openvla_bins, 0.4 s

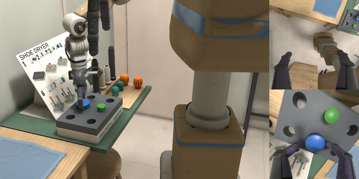R -203 51 1179, 0 89 45, 8 45 -89, 62, tips 0 -39 145, 0 40 146. L -64 -103 566, 1 89 45, 6 -45 89, 126, tips 0 75 146, 0 -74 147. Base. Camera 666, -1 -89 -45

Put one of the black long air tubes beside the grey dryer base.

128 121 125 128 128 128 134 128 128 129 128 126 129 128 128 128 128 128 128 255 128 128 128 128 128 128 128 128 128
